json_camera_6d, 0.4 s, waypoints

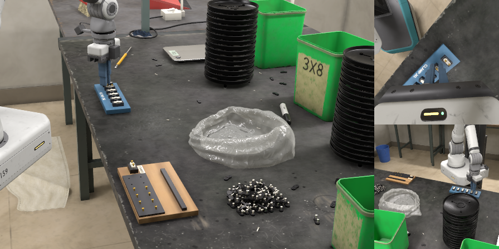R -247 -132 1666, -3 91 41, 40 -37 84, 9. Camera 1385, 3 -91 -42
{"arm": {"position": [-0.247, -0.132, 1.666], "rotation": [-0.917, -0.191, 0.351, 0.398, -0.369, 0.840], "gripper": 0.009}}

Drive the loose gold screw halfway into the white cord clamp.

{"arm": {"position": [-0.247, -0.130, 1.660], "rotation": [-0.893, 0.157, -0.421, -0.448, -0.380, 0.809], "gripper": 0.010}}
